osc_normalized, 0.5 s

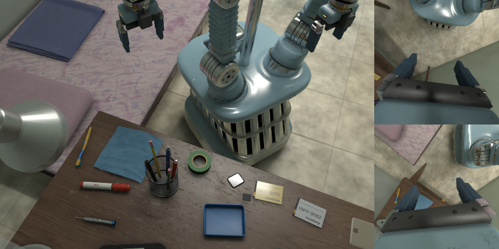R 67 -490 193, 0 0 -100, 0 100 0, 94. L 312 -26 176, 0 0 -100, 0 100 0, 94. Camera 754 -735 878, -47 26 -84, 50 87 0

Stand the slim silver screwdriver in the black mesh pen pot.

[0.124, -0.098, -0.095, -0.070, -0.095, 0.013, 0.33, 0.000, -0.003, -0.002, 0.000, 0.000, 0.000, -1.00]
